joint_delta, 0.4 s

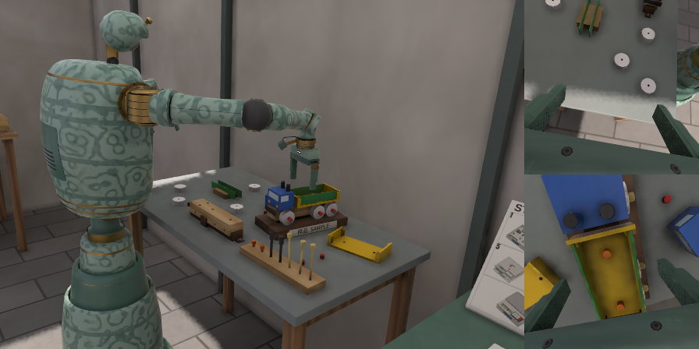R joints 96 50 -102 71 122 -93 58, 556 -393 164, 0 0 -100, 17 99 0, 110. L joints 65 82 -65 107 147 -84 -49, 399 322 225, 0 -64 -77, -100 0 0, 110. Torso joints 355. Base. Camera -495 -1438 658, 61 73 -31, 78 -63 4

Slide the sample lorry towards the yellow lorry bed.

R458495504483470545473500 B500500500
